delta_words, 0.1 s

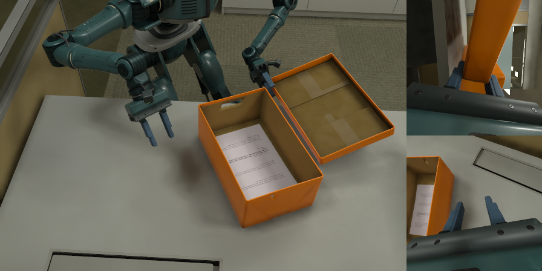R -106 917 758, 36 79 -50, -81 -1 -59, 43. L 267 1138 1177, 31 -4 -95, -23 -97 -4, 38. Camera 1193, 1 77 64, 100 -1 0

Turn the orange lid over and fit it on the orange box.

R right 0 tipaway 0 L up 16 near 2 tipaway 2 ccw 1 tipright 8 close 10
